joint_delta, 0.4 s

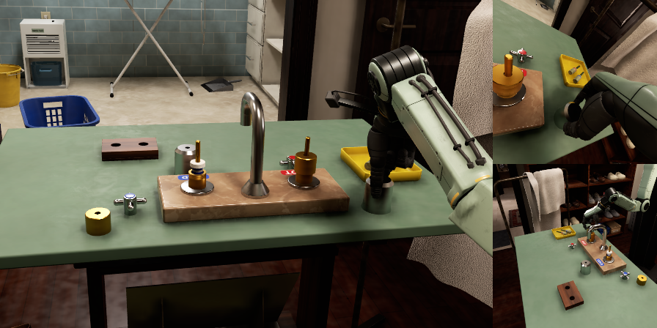R joints 11 2 116 -28 -91 40, 524 -196 854, -1 0 -100, 53 -85 -1, 28, tips 20 23 149, 20 88 150, 8 52 85, -13 49 76. Torso joints 645. Base. Camera -119 558 1278, 76 -53 -39, -56 -83 4

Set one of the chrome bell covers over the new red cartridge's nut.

R491535546492425468485t501516497i502484497m500500493r500501495 B500500500
